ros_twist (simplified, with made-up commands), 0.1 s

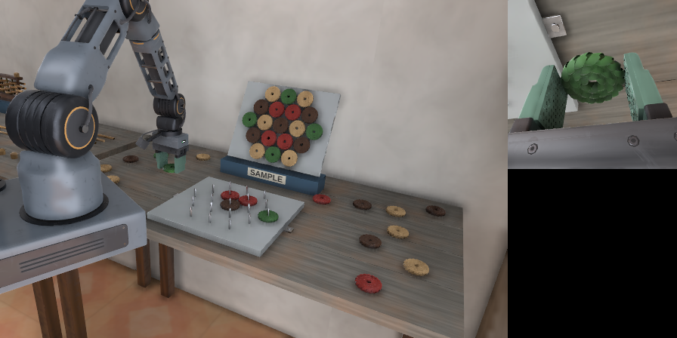R 415 236 87, 0 1 -100, -39 92 0, 55. Base. Camera -100 -742 524, 61 70 -37, 77 -64 6

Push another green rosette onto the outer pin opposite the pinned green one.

twist: {linear: {x: 0.034, y: -0.213, z: -0.004}, angular: {x: 0.00, y: 0.00, z: 0.00}}
gripper: {position: 0.045}
cmd_vel: {linear: {x: 0.000, y: 0.000}, angular: {z: 0.00}}
